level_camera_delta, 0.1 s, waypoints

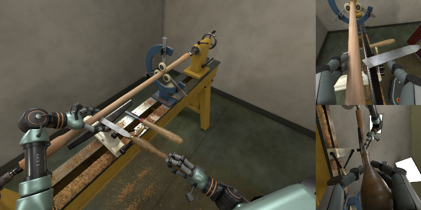R 42 544 235, -84 -15 52, 16 -99 -2, 12, tips 0 -16 144, 12 13 145, -12 15 145. L -260 523 411, 60 62 50, 61 5 -79, 90, tips 0 54 146, 12 -53 147, -12 -53 147. Base. Head -17 46. Camera 1659, 0 72 70, 100 0 0

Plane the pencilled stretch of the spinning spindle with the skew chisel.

R501500509500500501488t500520491i500487494m500481490 L507504503498500499485t500501500i500503501m500508501 B500500500 E497499
